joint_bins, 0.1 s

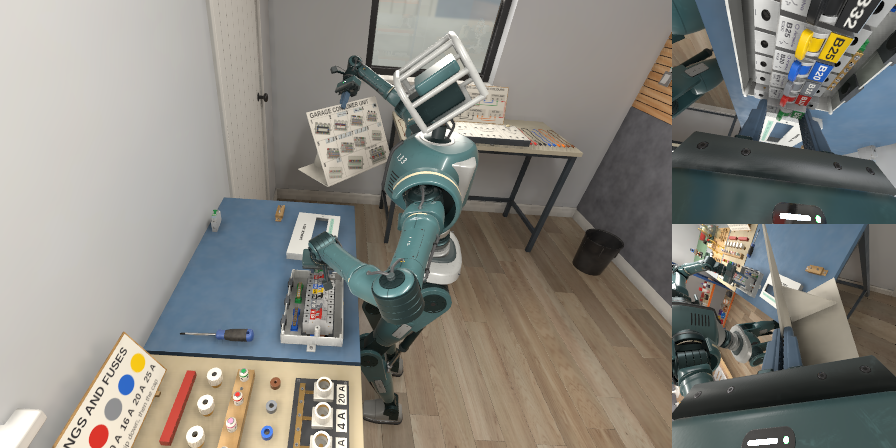R joints 100 81 -72 66 -45 115 -37, 383 -478 381, 8 76 -65, 72 -49 -49, 3. L joints 73 83 -98 133 -90 48 -37, 309 215 85, 8 -50 -86, 99 16 0, 44. Torso joints 447. Base. Camera 163 1024 847, 11 -81 -58, -98 -18 6

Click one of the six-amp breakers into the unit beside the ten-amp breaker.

128 128 128 128 128 128 128 12 128 128 128 128 128 128 128 79 128 128 128 128
